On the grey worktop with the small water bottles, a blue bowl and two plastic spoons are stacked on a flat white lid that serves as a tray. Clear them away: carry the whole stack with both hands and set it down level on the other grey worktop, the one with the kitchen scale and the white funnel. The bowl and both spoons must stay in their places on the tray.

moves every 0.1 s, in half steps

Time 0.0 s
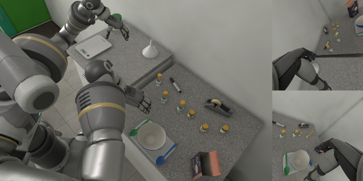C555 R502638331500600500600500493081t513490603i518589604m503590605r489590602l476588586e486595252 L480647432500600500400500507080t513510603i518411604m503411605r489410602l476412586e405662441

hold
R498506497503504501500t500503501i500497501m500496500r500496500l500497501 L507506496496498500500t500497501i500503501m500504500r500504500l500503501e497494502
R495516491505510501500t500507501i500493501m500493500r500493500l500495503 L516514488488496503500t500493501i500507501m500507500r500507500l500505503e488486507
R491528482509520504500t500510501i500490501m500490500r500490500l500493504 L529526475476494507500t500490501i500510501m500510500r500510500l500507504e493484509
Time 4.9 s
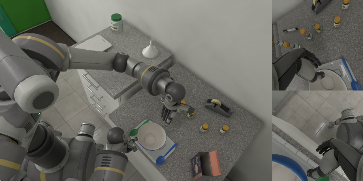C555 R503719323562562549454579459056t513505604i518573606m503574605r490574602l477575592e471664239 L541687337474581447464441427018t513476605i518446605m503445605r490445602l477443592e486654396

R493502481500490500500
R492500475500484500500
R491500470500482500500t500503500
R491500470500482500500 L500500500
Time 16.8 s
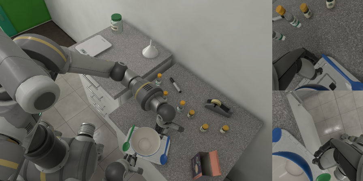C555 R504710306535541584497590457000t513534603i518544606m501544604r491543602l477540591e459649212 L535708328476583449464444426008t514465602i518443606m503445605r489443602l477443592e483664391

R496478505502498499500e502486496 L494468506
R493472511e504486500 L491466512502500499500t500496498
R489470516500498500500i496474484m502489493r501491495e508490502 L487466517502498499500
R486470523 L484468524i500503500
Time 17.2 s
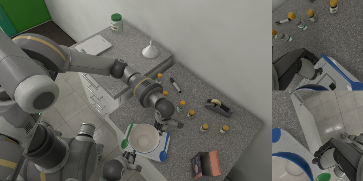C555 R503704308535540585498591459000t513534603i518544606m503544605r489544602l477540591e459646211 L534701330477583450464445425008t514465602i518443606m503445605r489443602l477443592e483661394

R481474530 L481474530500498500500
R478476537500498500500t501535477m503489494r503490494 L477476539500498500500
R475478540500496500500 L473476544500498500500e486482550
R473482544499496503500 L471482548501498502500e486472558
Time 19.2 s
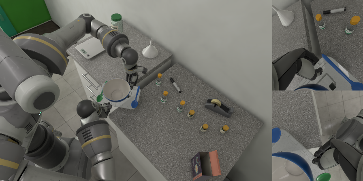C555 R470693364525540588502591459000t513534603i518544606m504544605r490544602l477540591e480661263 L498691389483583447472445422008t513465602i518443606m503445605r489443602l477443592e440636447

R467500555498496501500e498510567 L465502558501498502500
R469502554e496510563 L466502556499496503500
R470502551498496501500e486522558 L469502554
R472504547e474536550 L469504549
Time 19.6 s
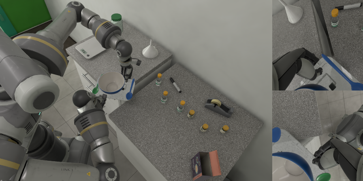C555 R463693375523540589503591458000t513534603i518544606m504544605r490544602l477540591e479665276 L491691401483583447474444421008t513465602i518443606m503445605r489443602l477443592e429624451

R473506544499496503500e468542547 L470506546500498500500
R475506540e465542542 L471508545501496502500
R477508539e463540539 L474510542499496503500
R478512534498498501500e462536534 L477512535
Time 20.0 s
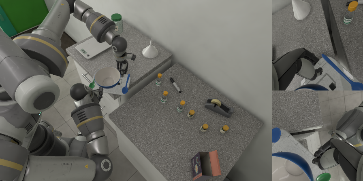C555 R458695384521541589502591458000t513534603i518544606m504544605r490544602l477540591e471674286 L485693411483583446476444421008t513465602i518443606m503445605r489443602l477443592e422613452

R480514528499498503500e470524527 L478516530
R486516523499498503500e476518519 L484520524501498502500
R489518516e478518513 L487520517
R492520510498498501500e480520505 L490520511
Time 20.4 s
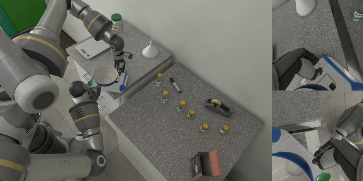C555 R454699389520541589502590457000t513534603i518544606m504544605r490544602l477540591e465678290 L481697416483582446477443421008t513465602i518443606m503445605r489443602l477443592e420610452

R496516505e482518501 L494516506
R499512503 L499512503498500501500
R500508500 L500508500
hold
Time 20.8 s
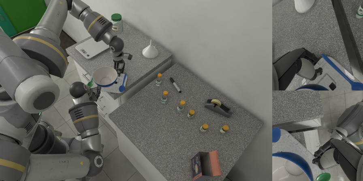C555 R454701390519542589502590457000t513534603i518544606m504544605r490544602l477540591e463681290 L481700417483582445478442421008t513465602i518444606m503445605r489443602l477443592e420611452

Li500501500
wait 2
R500502500 L499502498t500498499r500502499
R500504500502500499500 Lt501500500i500501500r500501500
R500508500503500498500e489510493 Lt500501500i500499500m500499500r500499500l500499500
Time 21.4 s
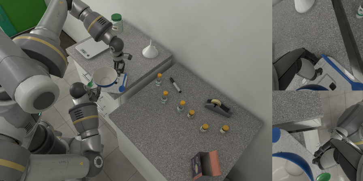C555 R453702390519541589502591458000t513534603i518544606m504544605r490544602l477540591e462681290 L481700417483582445478443421009t513466602i518444606m503445605r489443602l477443592e420611452

R498510501505498497500t501535478i496472483m500486491e482518490
R498512501505498497500e479520489 Lm500501500l500501500
R500512500505500497500e482518490 Lm500501500l500501500
R500510500503500498500e488512491
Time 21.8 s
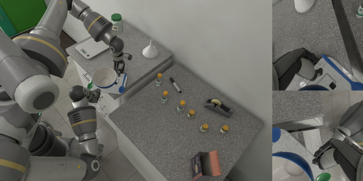C555 R453704390520537591505592462000t513534603i518544606m504544605r490544602l477540591e458685287 L481700417483582445478443421009t514466602i518444606m503445605r489442603l477443592e420611452

R500508500502500499500 L500502500i500498500m500501500
L500502504
L502502508
Rt502537477m501487492 L502500515i500497501
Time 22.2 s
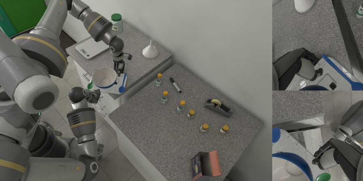C555 R453704390521535591506593463000t513533604i518543606m504543604r490544601l477540591e458686286 L481700417483582445478442421009t513467602i518444606m503446605r489442602l477443592e420611452

L503500521r500501500
R501504502497498502500 L504498526r500502500
R501504502493498504500 L505494527i500497501r500502500
R501500502492500507500 L506488529
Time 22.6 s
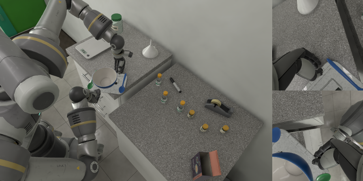C555 R453704390520536591505593462000t513533604i518543606m503543604r490544601l477540591e458686287 L481700422483582445478442421010t513467602i518442607m503446605r489444602l477443592e419609452

R501498502491500508500 L507480526t500501500i500499500r500501500
R501500502491500508500 L504474523t499505502i500502499
R501502502492500507500 L504474519t499507502i500504499
R500502500 L502484511t499507502
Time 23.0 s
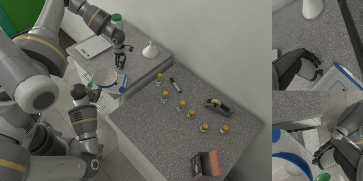C555 R453704390518541589500591458000t513533604i518543606m503543604r490544601l477540591e458685289 L482695427483582445478442421013t513470603i518443606m503446605r489444602l477443592e417606451

L500494504t500505501r500501500
hold
hold
Rt500529484i497479488m501491494r501494497 L501498506501502497500t500503500i500499499m500499500r500499500l500499500
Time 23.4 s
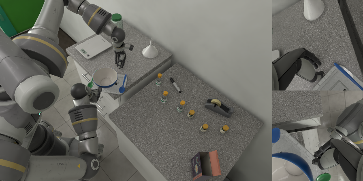C555 R453703390518541589500591458000t513533604i518543606m503543604r490544601l477540591e458685289 L482694428483582445477443421017t513475604i518445606m503446605r489445602l477443592e417605451

Rt499511496i499492497m500497498r500498499 L500496512500504493500t500506500i500496499m500495500r500495500l500495500
Rt500499500i500501500m500501500r500501500 L497496514501512483500t500509500i500492500m500492500r500492500l500492500
R501504497l500501500 L496496512500518472500t500511500i500490500m500489500r500489500l500490500
R499502494i500501500m500501500r500501500l500502500 L495494510500524465500t500512500i500489500m500489500r500489500l500489500
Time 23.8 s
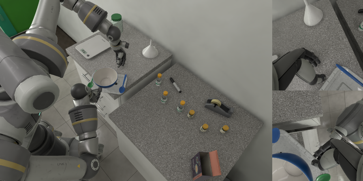C555 R453704389518542589500591458003t513530604i518545606m503545605r490545602l477540591e458685289 L482693430490584447461448424036t513485604i518436605m503436605r489436602l477434592e413600450

R498502489t500500499r500501500 L490494511500528461500t500512500i500489500m500488500r500488500l500489500
R495502484t500499500i500503500m500503500r500503500l499504500 L487496510499528459500t500512500i500489500m500489500r500489500l500492499
R492500479t500495499i500508499m500507500r500507500l499508500 L486496508499528459500t500512500i500489500m500489500r500489500l500493498
R490498476t500492499i500511499m500510500r500509500l499515501 L484496505500528461500i500492500m500492500r500492500l500493497
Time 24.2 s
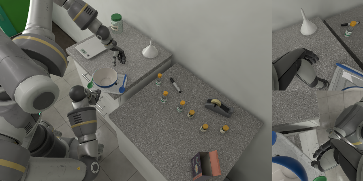C555 R452704386518542589500590457010t513527604i518550605m503549605r489550602l476546591e459685286 L479692432504585448433464436064t512499604i518423605m503423606r489422603l477423591e406593448

R489498474t500490500i500511500m500511501r500510500 L483496506500528461500i500495500
R485498472t500494500r500508500l501512501 L480496505499528459500
R482496471t500498501m501504500 L479498503499528459500
R480496467 L476498503499528459500
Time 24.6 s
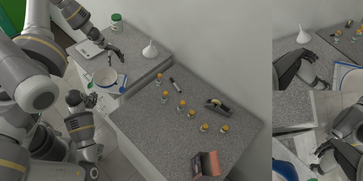C555 R449703380518542589500590457026t513520604i518558606m503558605r489559602l477560592e458686281 L475691433518582445413487452070t512502604i518419605m503420605r489419603l477419589e403590446

R479496466 L475498501499528459500
R479494466 L473498498498526462500
R480494467 L472498496499524463500
R481496472 L476498496499522468500
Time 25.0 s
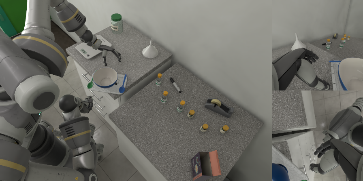C555 R445702372518542589500590457026t513520605i518559606m504559605r489559602l477560592e457688276 L470691433529575441406513470070t512502604i518419605m503420605r489419603l477419589e402592447

R484498477 L480500498499518475500
R490498483 L486500499499512482500
R493498488 L492500498498508489500
L496500498500504496500
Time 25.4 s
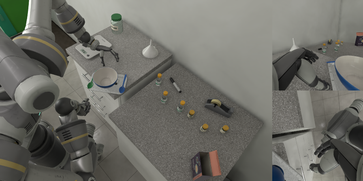C555 R443701369518542589500590457026t513520605i518559606m504559605r489559602l477560592e457688273 L467691432532571438405523478070t512502604i518419605m503420605r489419603l477419589e403596448

R497500499
L500500500
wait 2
L498506489
L497514479500498500500
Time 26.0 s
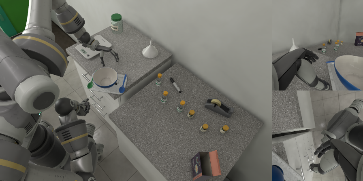C555 R442701369518542589500590457026t513520605i518559606m504559605r489559602l477560592e456688273 L467691431532571438405524478070t512502604i518419605m503420605r489419603l477419589e403596448

L495520468
L494522464
L494522464
L495522468
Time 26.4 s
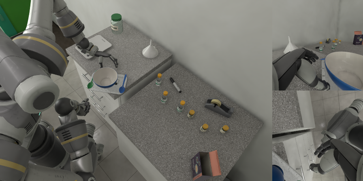C555 R442701369518542589500590457026t513520605i518559606m504559605r489559602l477560592e456688273 L466695424533571438406524477070t512502604i518419605m503420605r489419603l477419589e403599449

L498518480
L499514491
L498514497
L499512498
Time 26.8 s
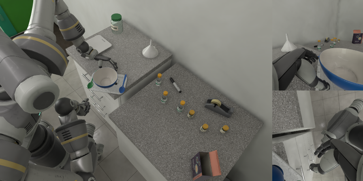C555 R442701369518542589500590457026t513520605i518559606m504559605r489559602l477560592e456688273 L465699421533571438406524477070t512502604i518419605m503420605r489419603l477419589e404602450

L501508502500502500500
L504504507500504500500
L507502512500508500500
L511502514500510500500t496500500
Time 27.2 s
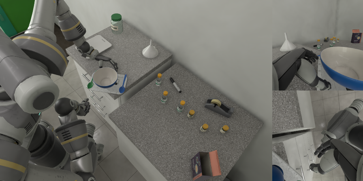C555 R442701369518542589500590457026t513520605i518559606m504559605r489559602l477560592e456688273 L466700422531571437405523480070t515502604i518419605m503420605r489419603l477419589e406603450

L513500518502514499500
L515500521501516497500t495499500
L518502522499518498500t494499500
L520502521500520500500
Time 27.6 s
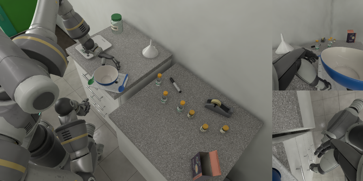C555 R442701369518542589500590457026t513520605i518559606m504559605r489559602l477560592e456688273 L469700426524571434403524490071t516503604i518419605m503420605r489419603l477419589e409604451

L522502522500520500500t493499500
L524502521500520500500t493498500
L524502521502520499500
L523502519502520499500t493498500
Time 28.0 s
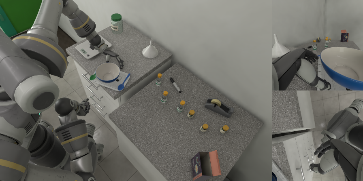C555 R442701369518542589500590457026t513520605i518559606m504559605r489559602l477560592e456688273 L473700430514571431403523505070t515502605i518419605m503420605r489419603l477419589e413607452

L524502516499520498500t492498500
L523502514499518498500
L520504514502516499500
L518504510502512499500t492499499
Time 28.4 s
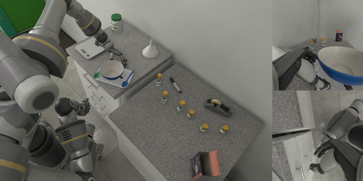C555 R442701369518542589500590457026t513520605i518559606m504559605r489559602l477560592e456688273 L477700434505571430404523517070t514502605i518419605m503420605r489419603l477419589e416611452

L513504506500508500500
L508502505499506498500
L504498502t491499499
L504492502
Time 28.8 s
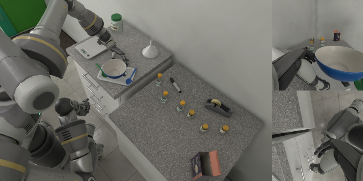C555 R442701369518542589500590457026t513520605i518559606m504559605r489559602l477560592e456688273 L479699435501571430405523522069t512502605i518419605m503420605r489419603l477419589e418613452

L507488508
L514482515t496500499
L520468525
L523452535t501501500
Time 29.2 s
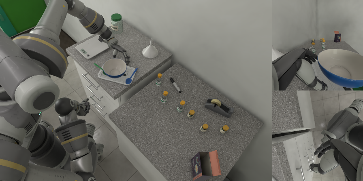C555 R442701369518542589500590457026t513520605i518559606m504559605r489559602l477560592e456688273 L482695438502571430405524522069t506501604i518419605m503420605r489419603l477419589e417612452

L522430533t505501501
L521416527t506501501
L513422518e478466495
L506438510
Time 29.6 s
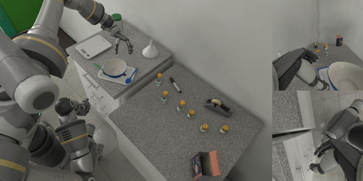C555 R442701369518542589500590457026t513520605i518559606m504559605r489559602l477560592e456688273 L486679444502571430405524522070t511502604i518419605m503420605r489419603l477419589e414605451

L503466505t501500500
hold
L502500499500500500500
hold
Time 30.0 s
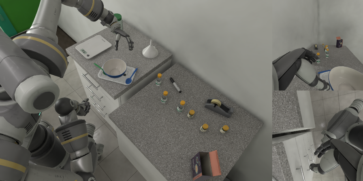C555 R442701369518542589500590457026t513520605i518559606m504559605r489559602l477560592e456688273 L486675444502571430405524522070t512502604i518419605m503420605r489419603l477419589e413603451

L500500500l500502501
Lt500501500i499499500m500505499r500501500
Lt501503500i498496500m500520493r500516498l500506502
Lt500506499i496493499m501538477r501537485l503528501
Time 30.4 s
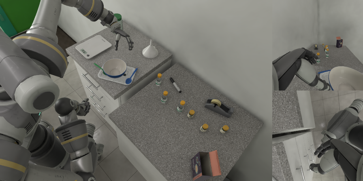C555 R442701369518542589500590457026t513520605i518559606m504559605r489559602l477560592e456688273 L486675444502571430405524522067t512504604i517416605m503432602r489428602l477423590e413603451

Lt501507499i496493499m502537464r502544465l506546483
Lm501523468r502529459l505541464
Lt500503499r501512470l503520464
Lr501502488l500503475
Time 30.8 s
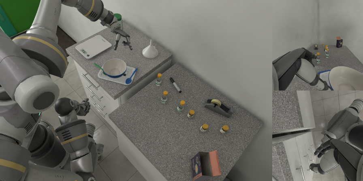C555 R442701369518542589500590457026t513520605i518559606m504559605r489559602l477560592e456688273 L486675444502571430405524522060t513510603i513412604m505463567r491466560l482468557e413603451

Lm501501495r501501497
Lr500500498
Lr500500496l500499498
L497500499t500493502i499502501m500500499
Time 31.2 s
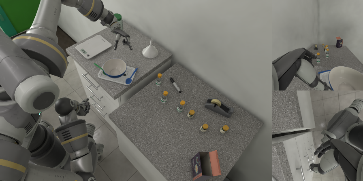C555 R442701369518542589500590457026t513520605i518559606m504559605r489559602l477560592e456688273 L486675444502571430405524522059t512510603i513413604m506464563r492466557l482467550e413603451

L486500499504494502500t500489502i499506501
L471500499505488504500t500486501i499509501
L455498495507482508500t500487500i500510500
L445500494510476508500t500490500i500510500
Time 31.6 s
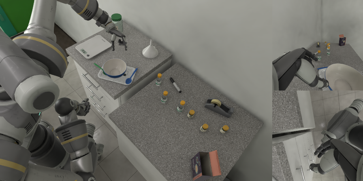C555 R442701369518542589500590457026t513520605i518559606m504559605r489559602l477560592e456688273 L479675444506574433403519513039t513495605i512423605m505464562r492466555l482467550e409597449

L438504493513472511500t500491500i500510500
L435506493513468511500t500490500i500511500
L438508493513468511500t500489500i500511500
L442512493512468512500t500491500i500511500e443468471
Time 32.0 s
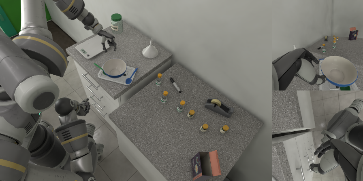C555 R442701369518542589500590457026t513520605i518559606m504559605r489559602l477560592e456688273 L466677442514581443401511491021t513484605i512436605m505464562r492466555l482467550e398586443

L446516492513468513500t500498499i500504499m500500499
L450516490514468512500t500494499i501508499m500500497r500500498l501500498
L454518490513468511500t500499500i500502500m500499500r500499500l501500500
L458522492513468511500t500501500i500501500m500500501r500500501
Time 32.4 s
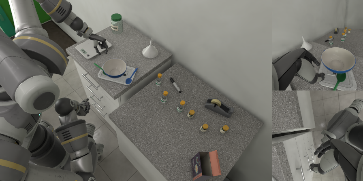C555 R442701369518542589500590457026t513520605i518559606m504559605r489559602l477560592e456688273 L456681441520587455405505468013t513479604i513443605m505463561r492466555l482467549e385582437

L463526492514468512500t500496499i500505499m500499500r500500499l500501500
L467528492514468512500t500499500i500501500m500500501r500500501l500500501
L472530491513468513500t500495499i500505499m500500499r500500499l500500499
L474534492512470512500t501495499i501505499m500500497r500500498l500500498
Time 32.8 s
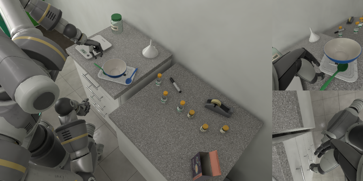C555 R442701369518542589500590457026t513520605i518559606m504559605r489559602l477560592e456688273 L449687439520593469415501447010t513477604i513446604m505463561r492466555l482467549e369589432

L479536492513470511500t500501501i500498501m500500501r500500501l500500501
L483534491513472511500t500503501r500500501
L489530493511476510500i499495501m500500502l500500502e462570483
L492526495508480509500m500500501e485544495
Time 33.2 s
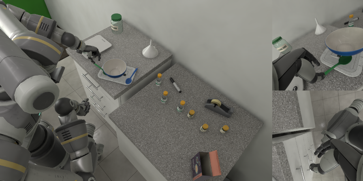C555 R442701369518542589500590457026t513520605i518559606m504559605r489559602l477560592e456688273 L446695438519596480427500432013t513478604i513443605m505463562r492466555l482467550e355608426

L496518498506486506500e496528500
L499510498504492502500e498516501
L499506498501496502500
hold
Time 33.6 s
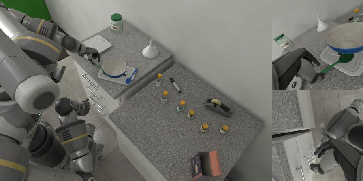C555 R442702369518542589500590457026t513520605i518559606m504559605r489559602l477560592e456689273 L445697437518597483431500428013t513479604i513443605m506464562r492466555l482467550e355612426

hold
hold
L500506500
L500512500e504504507
L500518500e508508509
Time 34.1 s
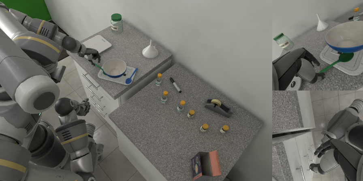C555 R442701369518542589500590457026t513520605i518559606m504559605r489559602l477560592e456688273 L445698437518597483431500428013t513479604i513443605m506464562r492466555l482467550e355612426

R500500500 L500522500e508512509
L502522499e508512509
L502516499e507508508
L500508500e505502504
